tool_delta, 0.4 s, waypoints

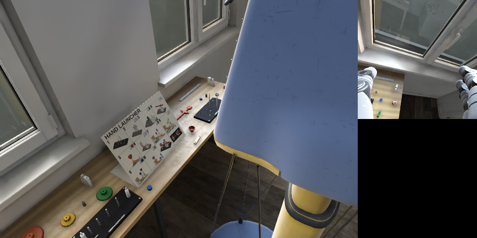R 285 289 1441, -52 56 64, 56 -35 75, 152, tips 0 -92 177, 15 90 178, -15 90 178. Base. Camera 1701, -5 62 78, 100 8 0

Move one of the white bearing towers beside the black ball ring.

R499499495500500500500 B440557465
